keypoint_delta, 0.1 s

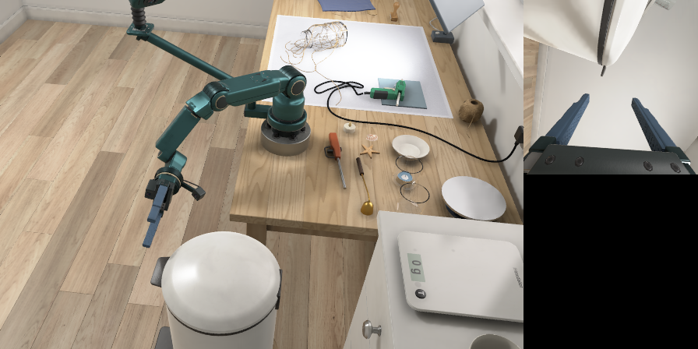R -212 807 693, -11 1 -99, 24 -97 -3, 80. Camera 891, 3 67 74, 100 -4 0

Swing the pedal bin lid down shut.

R501466517499500499500500499
